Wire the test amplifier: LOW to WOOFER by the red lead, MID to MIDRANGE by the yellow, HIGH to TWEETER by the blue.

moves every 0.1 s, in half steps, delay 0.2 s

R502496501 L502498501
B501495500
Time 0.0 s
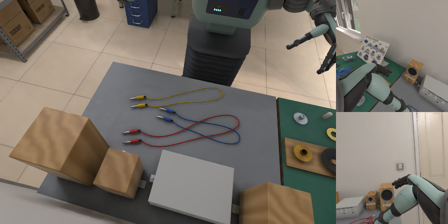C559 R452574399551552431438467429080t513490603i518589604m503590605e449617492 L595581343437562453434489574081t513510603i518411604m503411605e677570377

B504482500
B508467500
R484506504 B510458500
L482494503 B510457500
B508465499
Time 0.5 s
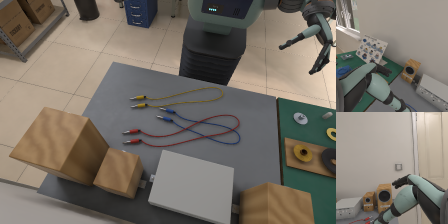C559 R440573399551552431438467429080t513490603i518589604m503590605e436618492 L583581343437562453434488574081t513510603i518411604m503411605e664570376

B505479499
hold
hold
hold
hold
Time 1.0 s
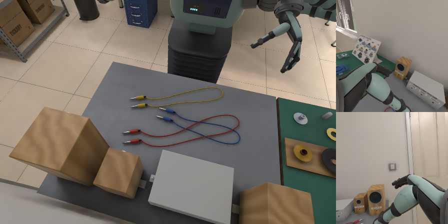C559 R430573400551552431438467429080t513490603i518589604m503590605e426617492 L573581343437562453434489574081t513510603i518411604m503411605e655570378

hold
hold
hold
hold
hold
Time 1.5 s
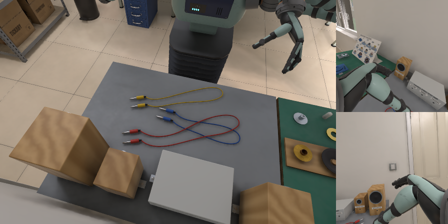C559 R428574400551551431437467429080t513490603i518589604m503590605e426617492 L571581343437562453434489574081t513510603i518411604m503411605e654570377

hold
Rm500499500
Ri498500500m500487500
Ri497500500m500460488
Ri496500500m501453471
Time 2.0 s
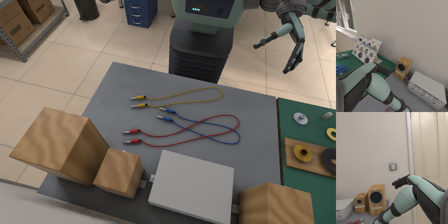C559 R429574400551552431437467429080t513490603i517589604m503587605e426617492 L572581343437562453434489574081t513510603i518411604m503411605e654570377

Ri497500500m502463460
Ri498500500m502483468
hold
hold
Rm500500498
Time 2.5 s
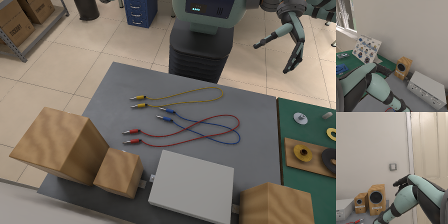C559 R429574400551552431437467429061t513489603i513589604m505537564e426617492 L572581343437562453434489574081t513510603i518411604m503411605e654570377

R497498498t500505501i500495501
R487502487503502499500t500511501i500489501
R474510466507504497500t500512501i500489501
R458524438511506497500t500513500i500488500
R458540419517506499500t500512500i500487500
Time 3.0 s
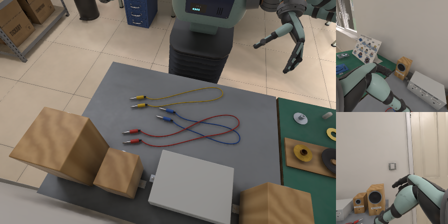C559 R426575396551553432436470429046t513499605i513579605m505537562e425616490 L572581343437562453434489574081t513510603i518411604m503411605e654570377

R472552411521504501500t500512500i500488500e473468449
R492560409523502504500t500513500i500488500
R509564407523498509500t500511500i500489500
R525564412523494512500t500508500i500495500
R537564415524490514500t500502500i500496500e480456432
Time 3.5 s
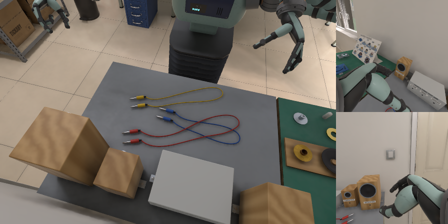C559 R420591372549566443436483425020t513516605i513561605m505537562e418606477 L572581343437562453434489574081t513510603i518411604m503411605e654570377

R548564419523488516500t500503500e486464422
R555562424524486519500t500507498i500491498m500500499e493476411
R564560429523484523500t500501500i500499500m500499500e502496403
R572560431521482527500t500507498i500493498m500500499e512516395
R577558434520480528500t500498501i500503501m500500501e522526390
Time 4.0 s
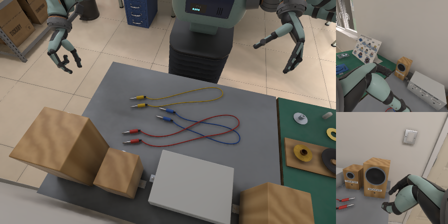C559 R432610350542584465448491415009t513523604i513554604m505537562e415599456 L572581343437562453434489574081t513510603i518411604m503411605e654570377

R580560436520478533500
R585558439520474537500
R590556444518472544500
R590556447517470550500i499501500
R588556448515470556500
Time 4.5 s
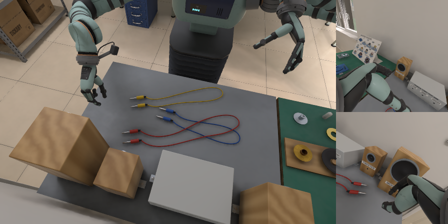C559 R453627334517598490470495405012t513522605i513556605m505537563e424605427 L572581343437562453434489574081t513510603i518411604m503411605e654570377

R583552452511470560500
R575546457508470561500
R567538459504470563500
R559532461501472564500
R548526466500476558500
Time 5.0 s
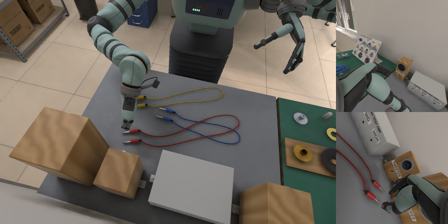C559 R473641320462593498500498400013t513521605i513557605m505537563e444608403 L572581343437562453434489574081t513510603i518411604m503411605e655570377

R537518473498480550500
R525512482496486537500
R512504491497492521500
R504500498498496508500
hold
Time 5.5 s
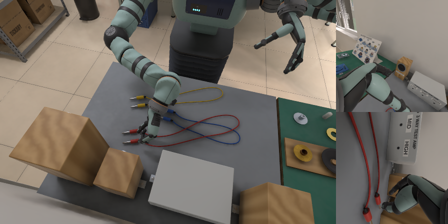C559 R480646312429570488516500401013t513521605i513557605m505537563e457610395 L572581343437562453434489574081t513510603i518411604m503411605e655570377

hold
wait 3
R499494506
hold
hold
hold
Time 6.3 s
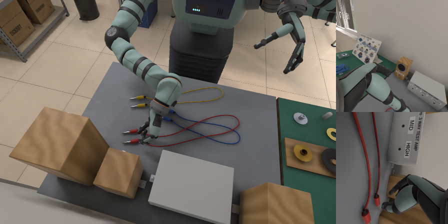C559 R481645313429569487517500402013t513521605i513557605m505537563e457610395 L572581343437562453434489574081t513510603i518411604m503411605e655570377

R490504501
R483512501
R485526502
R489536503500498500500
R496528502
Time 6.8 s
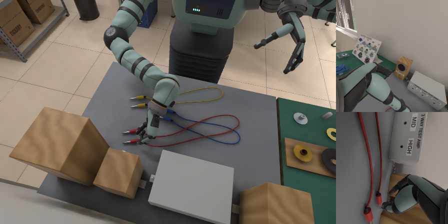C559 R478649313429569488517500401013t513521605i513557605m505537563e456611396 L572581343437562453434489574081t513510603i518411604m503411605e655570377

R499516502
hold
hold
hold
R498498503t500506500i501495500
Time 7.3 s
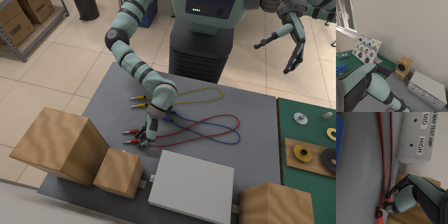C559 R478654312429569487518500402013t513521605i513557605m505537563e456613397 L572581343437562453434489574081t513510603i518411604m503411605e655570377

hold
Rt500506500i500495500
Rt500506500i500494500
R499498502t500505500i500494500
R499496502t500502499i500498499
R501484503t501507497i501493497m500500499
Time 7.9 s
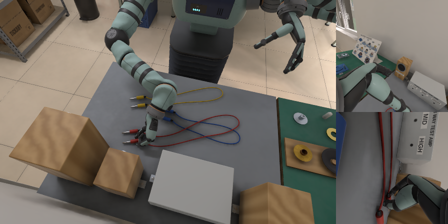C559 R477654312429569487518500402004t512528605i513551606m505537563e456613397 L572581343437562453434489574081t513510603i518411604m503411605e655570377

R508468502t502513495i502488495m500500497e501484494
R531446502500494500500t501510497i501491497e508476486
R558430505500486500500t501508498i501493498m500500497e516474481
R583436506500474500500t501507498m500500497e518478483
R597452505500462500500e519480484
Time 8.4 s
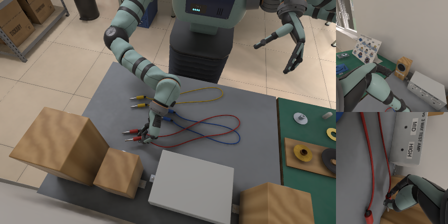C559 R484644313430569483523500403002t513528604i513550605m505537560e457609395 L572581343437562453434489574081t513510603i518411604m503411605e655570377

R603468504500454500500m500500497e521482485
R604478502500452500500t501509497i502491497e524484484
R607486501500452500500t501511497i502490497m500500497e528488484
R606492498501452498500t501512496i502488496e533490485
R605500496501452498500t501514495i502487495m500500498e537490485
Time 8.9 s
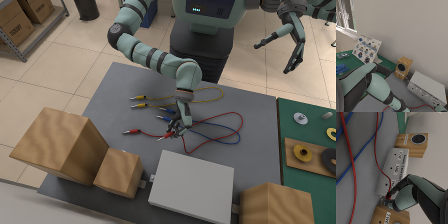C559 R513636312442569457560501420002t513529604i514550605m505537556e463604390 L572581343437562453434489574081t513510603i518411604m503411605e655570377

R605508493498452499500t501515494i502485494m500500498e542492485
R601514488498452499500t501516494i502484494m500501498
R593522481501452498500
R571532475501454498500
R544536473499460497500
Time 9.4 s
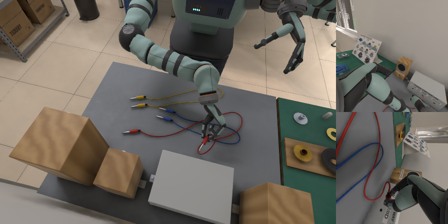C559 R542639308466569436589501454002t512529604i513550605m506538553e475602386 L572581343437562453434489574081t513510603i518411604m503411605e655570377

R520524479499474497500
R502510489498486499500
R496502495t502513496i502487495
R495498497t502508498i502492497
Rt501506498i501493498
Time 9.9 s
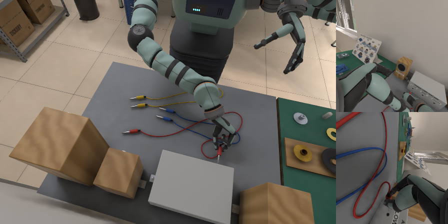C559 R549645302481569430597500474002t512529604i513550605m506538553e480601385 L572581343437562453434489574081t513510603i518411604m503411605e654570377

Rt501507498
hold
hold
R496498500495500501500
R492500493490500501500
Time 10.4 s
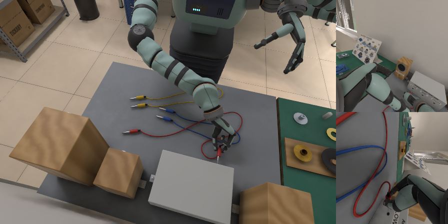C559 R549646302481569430597500474003t513528604i513551605m506538553e480601385 L572581343437562453434489574081t513510603i518411604m503411605e655570377

R493500489493500500500
R492498486
R494496487
R496496491
R497496498
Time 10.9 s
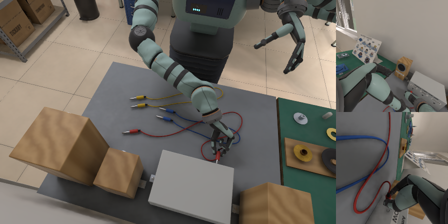C559 R547646298481566427597500474003t513528604i513551605m506538553e482602385 L572581343437562453434489574081t513510603i518411604m503411605e655570377

hold
hold
hold
R496496495t501511496i502489496m500500501
R496498488t502516495i503484494
R495498485
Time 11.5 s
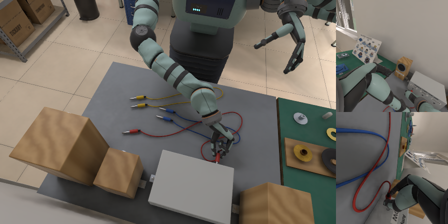C559 R547646297481566427597500474003t513529604i513551605m506538553e483601385 L572581343437562453434489574081t513510603i518411604m503411605e655570377

R491496480t501519493i503481492
R488498477t500523490i503478490m500500499
R491500476t500526488i503476488
R488500477t501529485i503473485
R487500478t500532483i504471483
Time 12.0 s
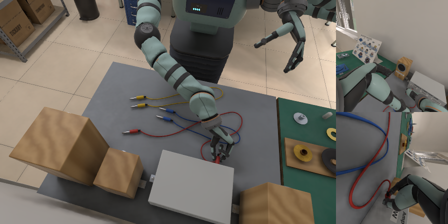C559 R546646293481566427597500474002t516529604i515549605m506538553e487599384 L572581343437562453434489574081t513510603i518411604m503411605e654570377

R490500482t500533482i505470482
R490500485
hold
hold
hold
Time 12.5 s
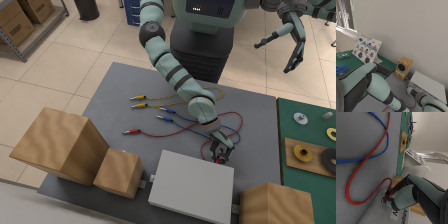C559 R545646290481566427597500475001t520529604i514547604m506538553e490599384 L572581343437562453434489574081t513510603i518411604m503411605e654570377

R495498501t498526488i504477488
R496498507t499509497i501492497
R496498507t500499500i500501500
Rt501499500
R497496505t500498500i500501500
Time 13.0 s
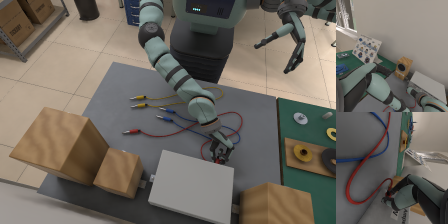C559 R545646290481566427597500474002t519529604i514549605m506538553e488599384 L572581343437562453434488574081t513510603i518411604m503411605e654570377

R498496508t500498500i500501500
R501496517502500501500t499493500i500505500m500500501e496494500
R503494525504500500500t496493500i499508500m500500502e488492500
R506492532507500497500t495495500m500499506e484496500
R508494533507500497500t495498500i500503500m500500505
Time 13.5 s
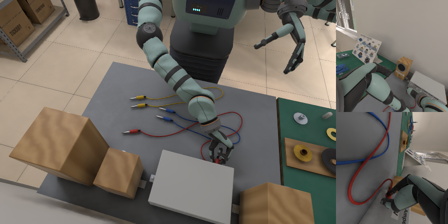C559 R545646292480566428597501474009t519524604i514553605m506538553e486598384 L572581343437562453434489574081t513510603i518411604m503411605e655570377

R504494521t496500500i500501500m500500505
R501496510m500500505
Rm500500502
Rm500500502
Rt500503500i500499500m500500501
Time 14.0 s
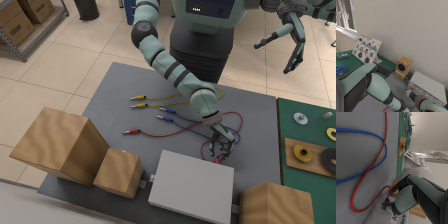C559 R547645297481569430597500474014t513521604i513558605m506537561e484598384 L572581343437562453434489574081t513510603i518411604m503411605e655570377

R497498501t500505500i500496500
R497498498
Rt500504500
Rt500504500i500496500
Rt500504500
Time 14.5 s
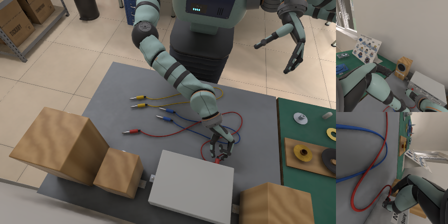C559 R547646296481569430597500474008t513525604i513555605m506537562e484598384 L572581343437562453434489574081t513510603i518411604m503411605e655570377

Rt499504500i500496500
Rt499503500i500496500
Ri500496500
Rt500504499i500497499
R498496503t501514495i502488495m500500499
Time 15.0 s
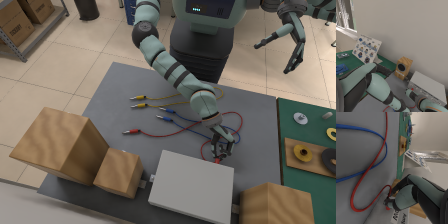C559 R547646296481569430597500474001t513530605i513550605m506537562e484598384 L572581343437562453434489574081t513510603i518411604m503411605e655570377

R496496495t503523491i504480491m500500497
R496496488t503525489i504479490
R493496484t503526487i505478488m500500497
R490496482500500500500t502525487i504480489m500500497
R491500483t501523489i504482491
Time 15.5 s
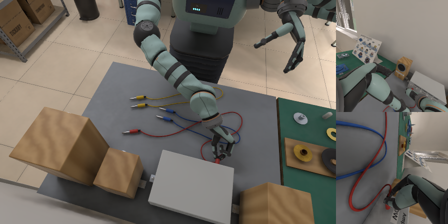C559 R547645295482569430597500475000t515532604i514546604m506537559e487597384 L572581344437562453434489574081t513510603i518411604m503411605e655570377

Rt500522490i503483492m500500497
Ri503484492
R492500490t499522491i503485493m500500498
Rt498521491i502486493m500500498
Rt498520492i502487494m500500498
Rt498519492i501488494
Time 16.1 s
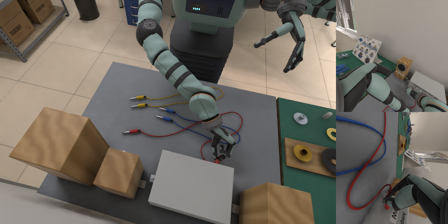C559 R547645294482570431597500475000t517531604i514544603m506537555e488597384 L572581343437562453434489574081t513510603i518411604m503411605e654570377

R495502501t496513495i498493497m500500501
R497502510t495501498i497504500m500500505
Rt497491500i499511501m499499508
R499496506t497490501i499512502
R499484513t497489501i498511502m500500504
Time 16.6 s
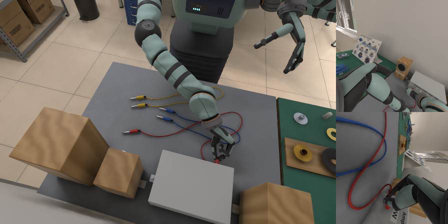C559 R546645294482570431597500475000t515531604i514547604m506537556e486597384 L572581342437562453434488574081t513510603i518411604m503411605e654570377

R493472524t498494501i499504501m500500502
R472458539500506500500t500498500
R447448552501514498500t500501500
R425454555504526498500i500499500
R411466551505540496500e424492522
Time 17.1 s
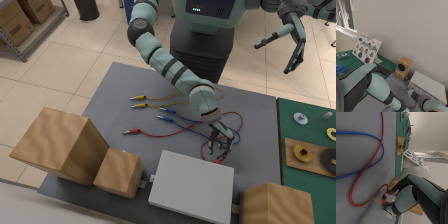C559 R542639300479570431596500471014t512520605i512558606m505536562e473594385 L573581343437562453434489574081t513510603i518411604m503411605e655570377

R405478546505546496500e434498524
R403486542505548496500e442502523
R400496538505550496500e449506523
R399502535505550496500e455506524
R399508532505550496500e458506526
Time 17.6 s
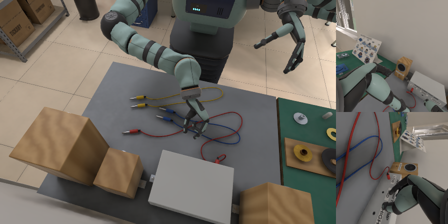C559 R517633313459573446578498438013t512521605i513557606m505536562e455594392 L572581343437562453434489574081t513510603i518411604m503411605e655570377

R398514530505550496500
R397524527508550495500
R402532523508548495500
R419536514505546496500
R441536509504540498500
